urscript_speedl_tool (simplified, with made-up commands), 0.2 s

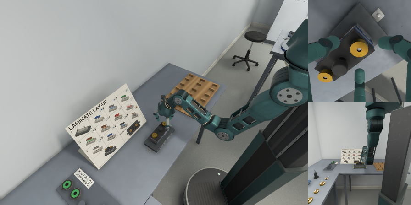R 59 834 645, -1 100 1, 93 2 -36, 66, tips 0 -42 152, 35 20 153, -35 20 152. Base. Camera 934, -1 72 69, 100 1 0

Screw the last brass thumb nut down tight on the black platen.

speedl(in_tool([-0.006, 0.038, -0.167, 0.51, 0.10, 0.00]), a=5)
rq_move(127)
set_thumb([0.000, 0.000, 0.000])
set_index([0.000, 0.000, 0.000])
set_middle([0.000, 0.000, 0.000])
set_base([0.000, 0.000, 0.00])
